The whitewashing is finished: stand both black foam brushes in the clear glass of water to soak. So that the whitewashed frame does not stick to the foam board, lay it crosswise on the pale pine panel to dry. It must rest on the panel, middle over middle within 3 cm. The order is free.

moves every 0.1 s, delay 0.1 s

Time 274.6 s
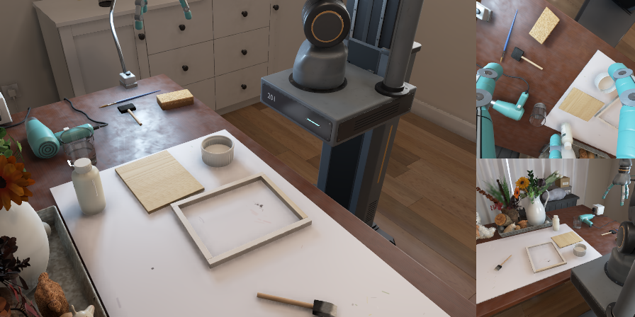C535 R447585536500600500557500418142t500418647i571541647m429541647e520494531

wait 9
R500500500500501500500t500501500i499500500m501500500
R498505500500504500500t500512500i490494500m510494500
R495512500500509499500
R490524500500517498500t500511499i491495499m509495499
R485534499500525498500t500507499i491495499m509495499
R481544499501533498500t500506500i490495500m510495500
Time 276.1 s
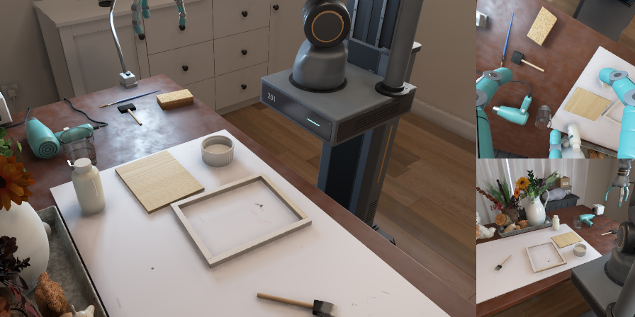C535 R445590536501600500547499412121t500431647i560534647m440534647e517495531

R479550499501538498500t500505500i490494500m510494500
R477554499502542499500t500505500i489494500m511494500
R477556499502543499500t500507500i490494500m510494500
R476557499502544500500t500508500i490494500m510494500
R477557499501544501500t500509500i490494496m510494496
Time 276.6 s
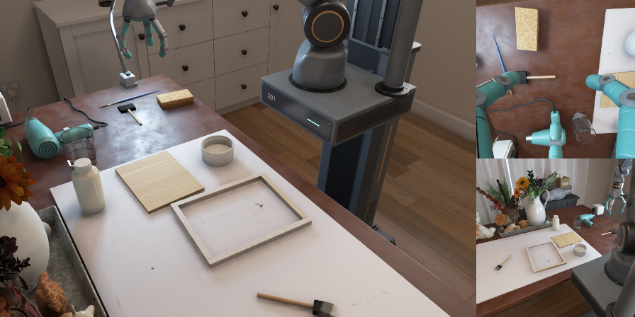C535 R436611536504600500494501400092t500441647i544526647m456526647e501504532

R477557499501544502500t500509500i490494492m510494492
R477557499501544502500t500509500i489494488m511494488
R477557499501543502500t500510498i489494489m511494489
R478556499501542502500t500512493i490494494m510494494
R482554499501536503500t500512489i497498497m503498497
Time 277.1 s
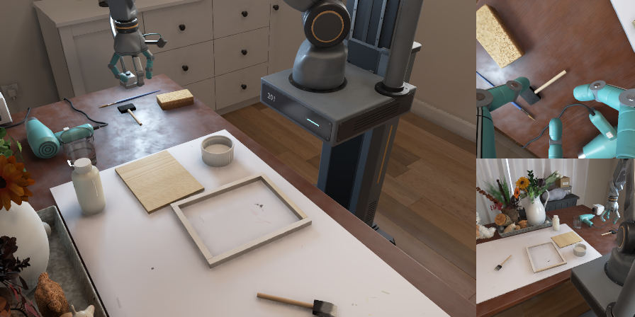C535 R427632536503600500443502418059t500454646i529517635m471517635e485518532

R486551500501529503500t500512488i496497499m504497499
R491547500500520502500t500510493
R494543500500513502500t500508497
R497537500t500504501i498499499m502499499
R500530500t500502500i490494494m510494494
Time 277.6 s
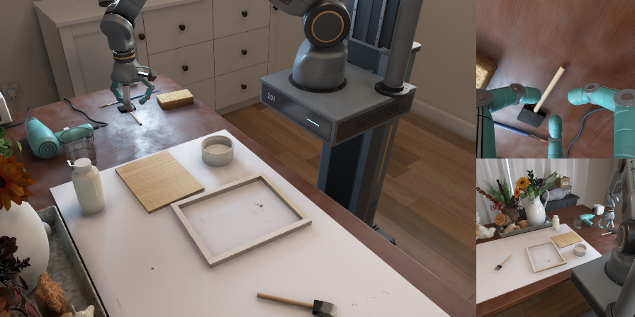C535 R421655536501600500415501447036t500473633i522513632m478513632e474532533

R501519500t500498499i499500500m501500500
R501509500t500502499
Ri505503503
hold
Rm499501501
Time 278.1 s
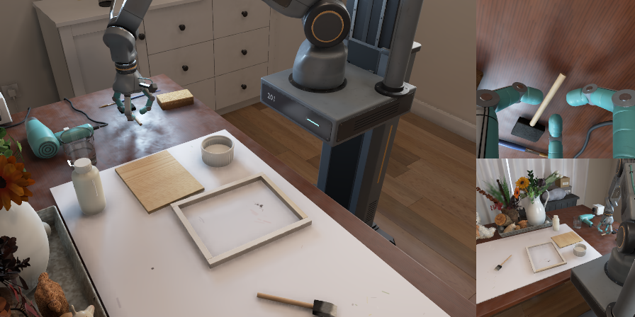C535 R421661535500600500414500448033t500475633i521512632m479512632e471538533

hold
hold
hold
R501498500
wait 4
R500501500
R501504501
R501506501
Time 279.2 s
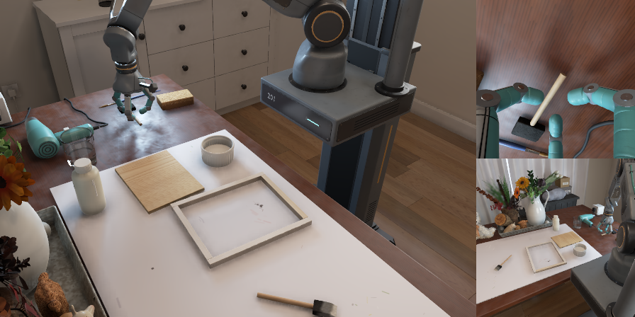C535 R421661535500600500414500448034t500475633i522513632m479513633e471537533

R501507501500499500500
R501507501
R500507500
R500507500500500500500
R500507500
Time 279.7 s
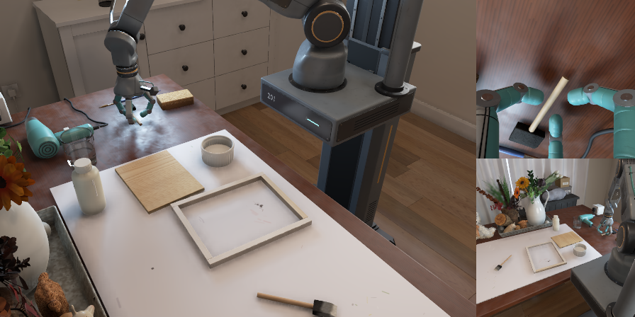C535 R421664536500600500415500448034t500475633i522513632m479513633e470539533

R500507500
R501506500
R501506500
R501505500
hold
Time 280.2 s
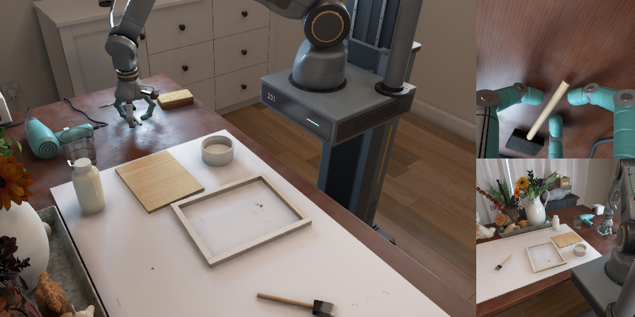C535 R421667536500600500415500448034t500475633i522513632m479513632e469542533

R500499500
Rm499500501
Ri500500501
hold
Rt500499500
hold
Rt500505500i496498500m504497500
hold
R501500500i495497500m504497500
Rt500504500i496498500m504498500
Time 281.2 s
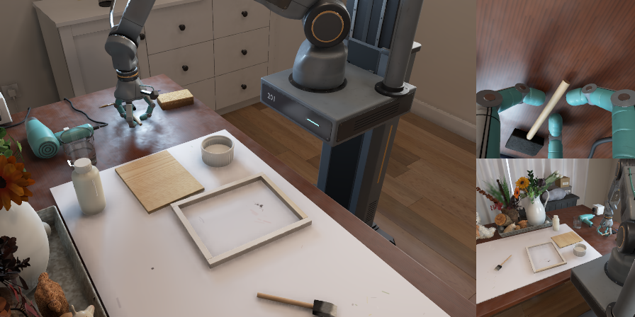C535 R421667536500600500415500448028t500478633i519511633m481511633e469542533

Rt500500499i497498499m503499499
Rt500503498i495497497m506497497
Rt500505497i492495495m508495495
hold
Rt500501502i500500503m500500503
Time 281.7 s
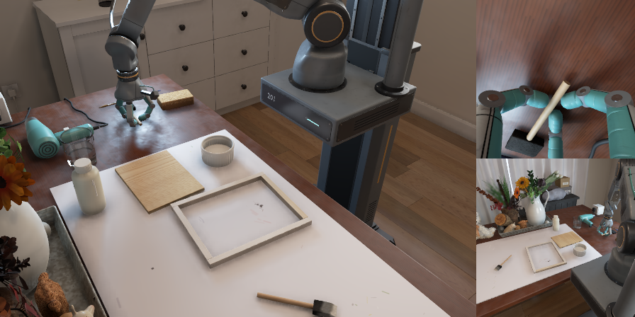C535 R421667536500600500415500448014t500483631i513507630m488507630e469542533

Rt500497503i500500504m500500504
Rt500497502i499499503m501499503
Ri497498501m503498501
Ri496497500m504497500
Ri496497500m504497500
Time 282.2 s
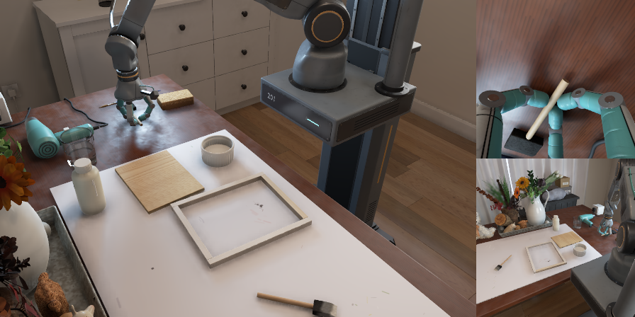C535 R421667536500600500415500448011t500482633i510506633m491506633e469542533

Ri496497500m504497500
Rt500502499i499500499m501499499
Rt500505498i496498497m504498497
Rt500507497i494497494m506497494
R501498500t500507497i492496494m508496494
R500495500t500507497m508495494
R500490500
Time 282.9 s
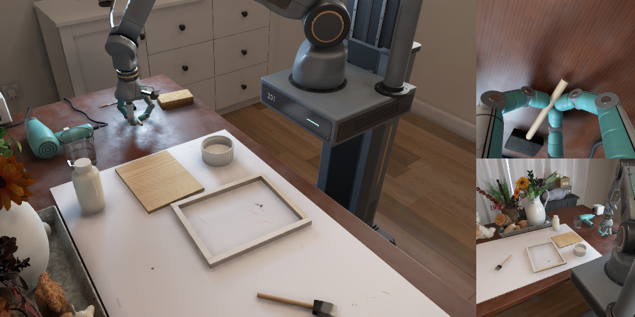C535 R421667536500600500415500448005t500484632i507503632m493504632e469542533

R500485500
R501480500
R501475500
R501472500
R500472500
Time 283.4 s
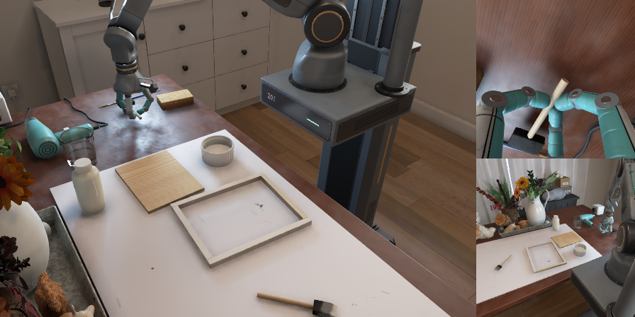C535 R421661536500600500415500448005t500484632i507503632m494504632e471538533

R500477500
hold
hold
hold
hold
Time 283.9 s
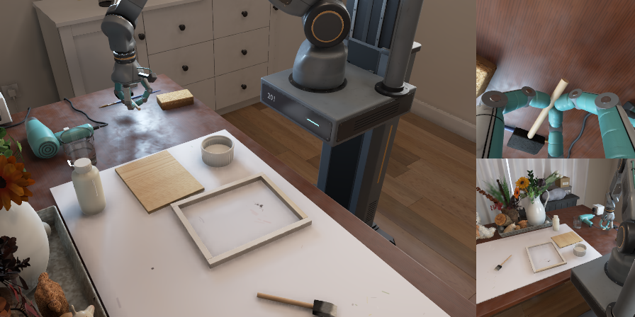C535 R421653536500600500415500448005t500484632i507503632m494504632e474533533

R498493493497503500500
R494487484494506500500
R489476471489512499500
R484467459484516499500
R479459449478519498500
R477454443474521497500
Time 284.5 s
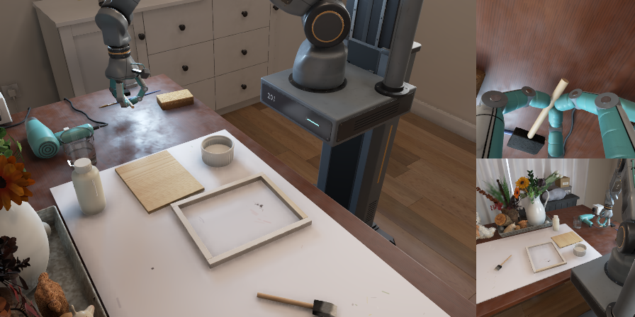C535 R419649530500600493411497455005t500484632i507503632m494504632e475531532

R475452440470521496500
R475451439467520495500
R475451438465518495500
R475451438463516494500
R474451438461514494500
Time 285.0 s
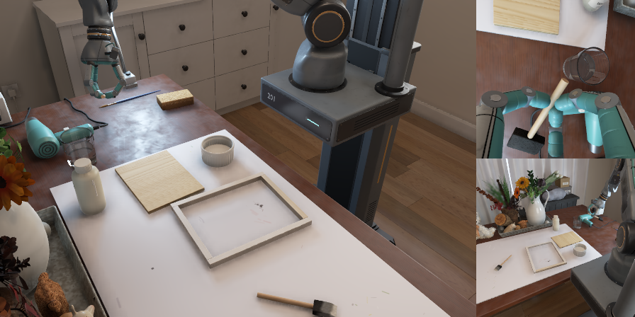C535 R409631506498590457402491485005t500484632i507503632m494504632e476530531

R475452439460512494500
R476457443462510494500
R479464449465507494500
R484483461472505495500
R489503473480503497500
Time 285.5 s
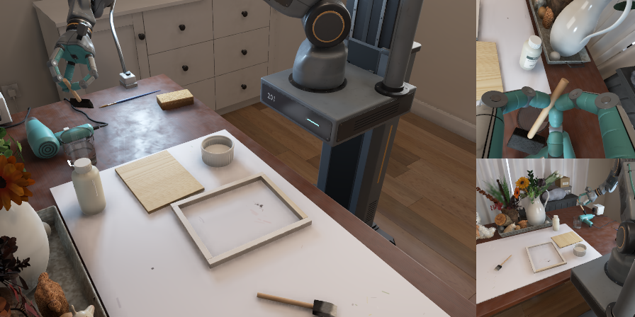C535 R398610478493554416400498507005t500484632i507503632m494504632e471537530

R494519486488502498500
R497528495
R500531500
R501532502
R501533503
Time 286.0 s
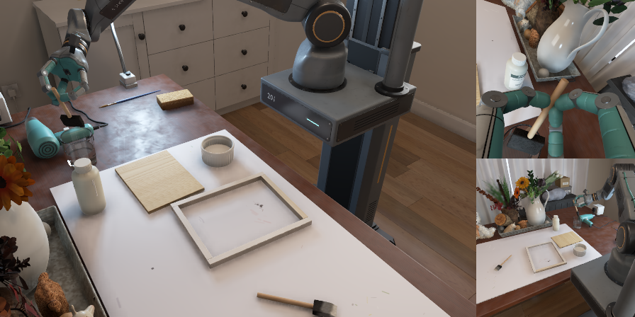C535 R395615471492539408401503510005t500484632i507503632m494504632e466548529

R501532503
R501531503500500501500
R501526502
R501518501
R501509501
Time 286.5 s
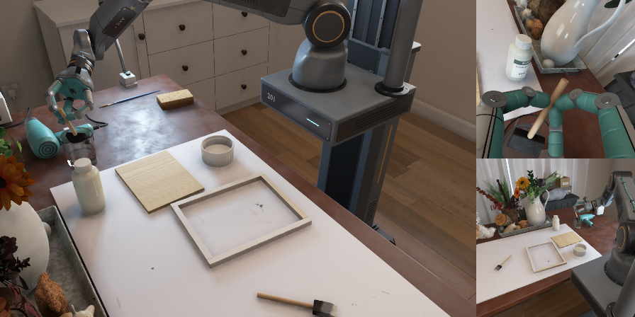C535 R395628472492538408400503509005t500484632i507503632m494504632e463557529

hold
hold
hold
Rt500505497i493497495m506496495
Rt500502499i498499499m502499499
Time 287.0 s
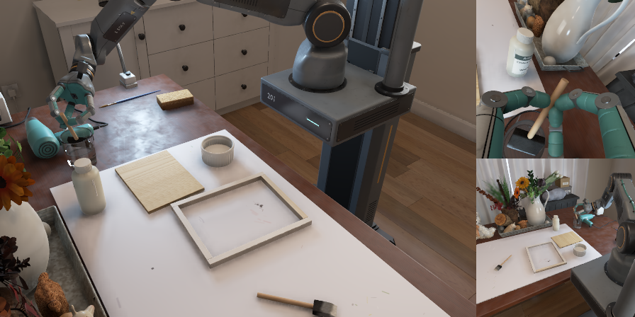C535 R395631472492538408400503510005t500484632i507503632m494504632e462559529

Rt500499500i501500500m499500500
Rt500497500i503501500m497501500
Rt500495500i505502500m495502500
Rt500490501i513507500m486507500
Rt500494500i511507500m489506500
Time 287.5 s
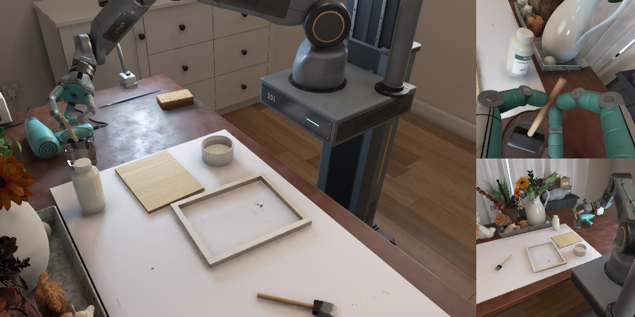C535 R395631472492538408400503510013t500480633i510505632m490506633e462559529

Rt500500499i507505500m493504500
Rt500503499
hold
hold
hold
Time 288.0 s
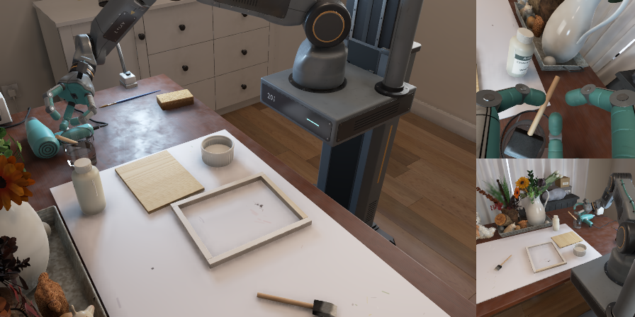C535 R395631472492538408400503510028t500478632i519511633m481511633e462559529

R501491505t500494500i505503500m495503500
R503483511
R510471515503498500500m495503500
R521466514506495500500
R538475498512489501500
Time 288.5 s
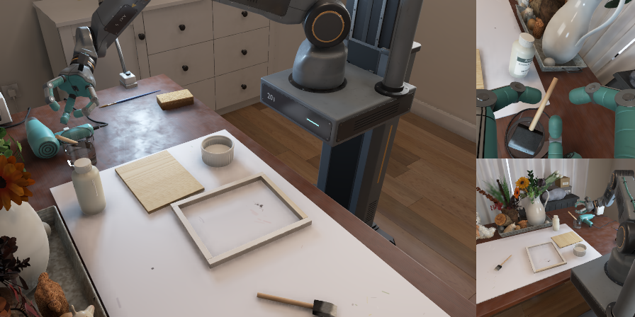C535 R396625475493540408400502509039t500472632i524514633m476513633e463555531

R553490480518483502500
R563503464522477504500
R567510456523474505500
R569513454523471507500
R569514454522470509500
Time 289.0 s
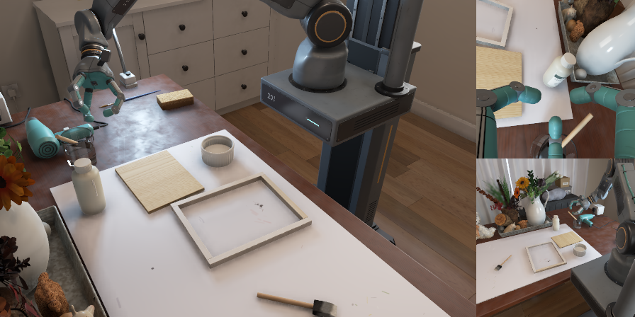C535 R416623468510559420401499487040t500472632i524514633m476514633e471537522

R569514454520467511500
R569514454519466512500
R570514454518464514500
R570514453517462515500
R570514453515461516500
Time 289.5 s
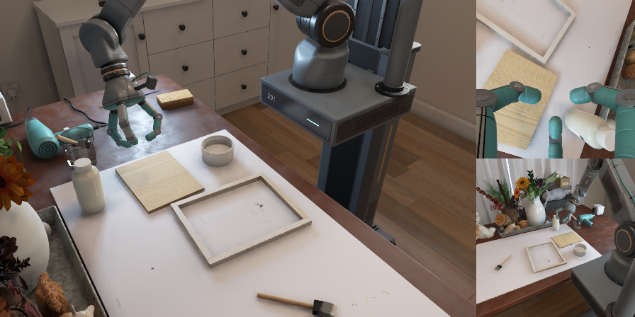C535 R447631448530583453420495440040t500472632i524514633m476514633e482528501

R570514454513459516500
R570514454511458517500
R571515454509457517500
R571515454507456517500
R571515455505456517500
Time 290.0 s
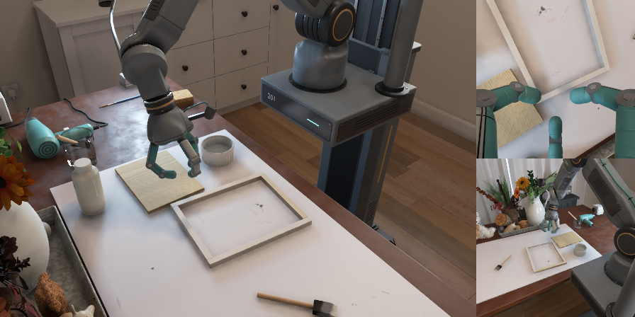C535 R475638429526596486468495405040t500472632i524514633m476514633e499523479

R571515455503455517500
R571516456502456516500
R565519460501459515500
R557524466500465512500
R541530476499474509500
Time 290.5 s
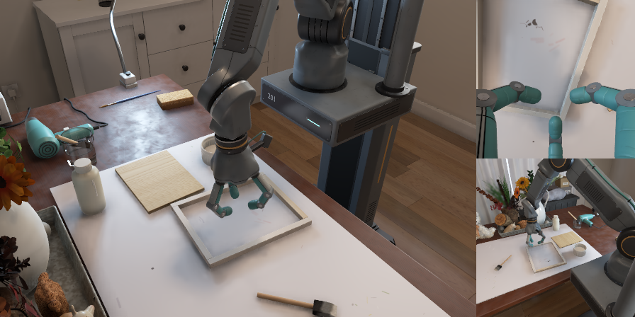C535 R500644413508600501525498403040t500472632i524514633m476514633e520524461

R527534484498483505500
R514535492498491503500
R506531497499496501500
R502520500
R500510501
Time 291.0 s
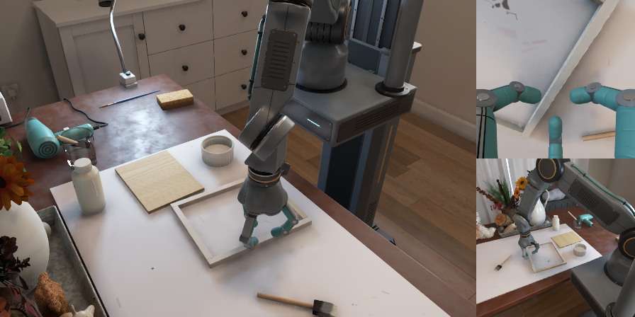C535 R511657406499600500548501412040t500472632i524514633m476514633e528532451

hold
hold
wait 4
R499499502
hold
hold
